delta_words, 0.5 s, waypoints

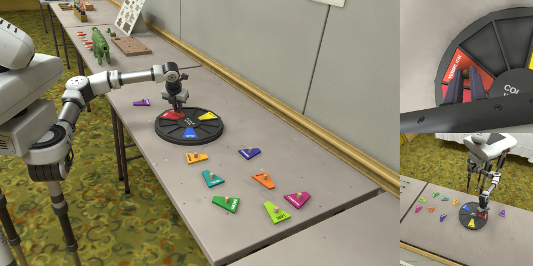R -74 669 1283, 11 93 34, 94 0 -33, 12. Base. Camera 715, 2 53 85, 100 -4 0

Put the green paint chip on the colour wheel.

R down 1 cw 1 open 19
